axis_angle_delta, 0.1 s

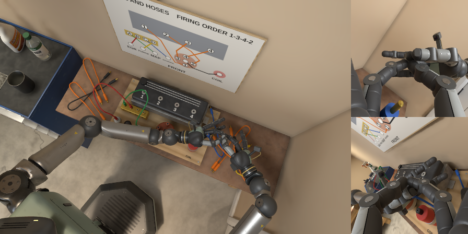R 712 -253 284, 41 90 -17, 63 -41 -66, 0, tips 0 -11 144, 23 91 138, 0 4 145, -23 90 138. L 706 -244 266, 53 -81 27, -78 -33 53, 0, tips 0 5 144, 23 -94 136, 0 -9 146, -23 -95 135. Base. Camera 404 -226 1309, 23 18 -96, 61 -79 0

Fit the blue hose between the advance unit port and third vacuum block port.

right position: -0.4 -0.7 0.1; rotation: -0.47 -0.87 -0.10 2.4; thumb: 0.0 -0.3 0.0; index: 0.0 0.4 -0.3; middle: 0.0 0.6 0.0; ring: 0.0 0.4 -0.3
left position: 0.0 0.0 0.1; thumb: 0.0 -0.4 -0.2; index: 0.0 -0.2 -0.2; middle: 0.0 0.9 -0.3; ring: 0.0 0.3 0.2
base: 0.0 0.0 0.0
